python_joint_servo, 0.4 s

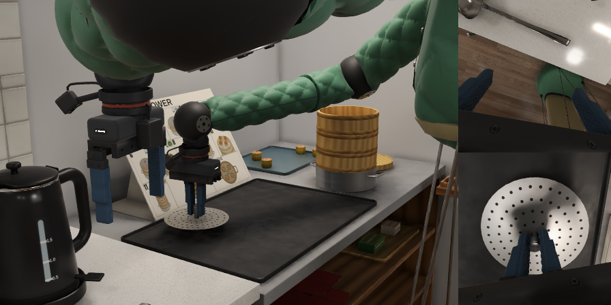R joints 49 37 -76 103 56 -86 -26, 683 -105 55, 0 0 -100, 100 -2 0, 15. L joints 40 83 -57 137 74 -82 53, 482 408 264, 0 0 -100, 0 -100 0, 110. Torso joints 945. Base. Camera 2 1055 529, 44 -86 -25, -89 -45 -1
right.servo_j([0.860, 0.639, -1.321, 1.792, 0.976, -1.495, -0.451])
right.gripper.move(0.015)
left.servo_j([0.692, 1.456, -0.993, 2.387, 1.285, -1.432, 0.924])
left.gripper.move(0.110)
torso.move(0.945)
base.move(0.000, 0.000, 0.000)

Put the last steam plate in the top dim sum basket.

right.servo_j([0.862, 0.834, -1.282, 1.966, 1.042, -1.509, -0.460])
right.gripper.move(0.000)
left.servo_j([0.691, 1.457, -0.994, 2.383, 1.286, -1.429, 0.919])
base.move(0.000, 0.000, 0.001)
